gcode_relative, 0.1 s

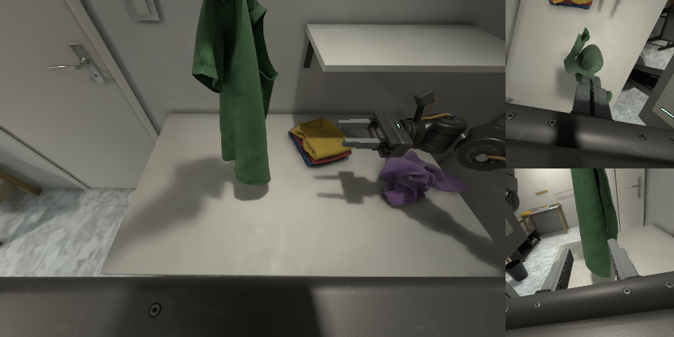R 442 -220 270, 4 100 -3, 100 -4 0, 50. L 463 35 517, 4 -26 -97, -99 -16 0, 3. Base. Head 0 54. Camera 123 0 573, 58 0 -81, 0 -100 0

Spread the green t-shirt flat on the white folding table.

T2 G91 G1 X0.0 Y0.0 Z0.0 A0.0 B0.0 C0.0 S4.6
